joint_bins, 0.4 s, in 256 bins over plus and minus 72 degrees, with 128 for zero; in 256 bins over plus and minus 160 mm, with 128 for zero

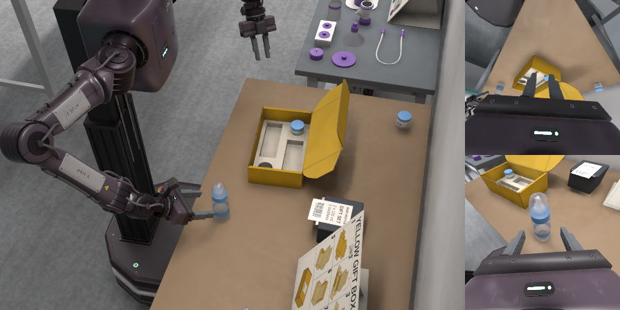R joints 73 112 -140 122 12 22 -139, 286 -312 98, 65 55 -53, 65 -76 0, 73. L joints 84 96 -96 136 -54 3 69, 356 244 196, 24 -42 -88, 85 52 -2, 24. Torso joints 792. Base. Camera 662 -1289 1456, -18 64 -74, 98 21 -6

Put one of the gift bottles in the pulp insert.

121 106 125 123 148 118 136 170 128 128 128 128 128 128 128 55 129 128 128 128
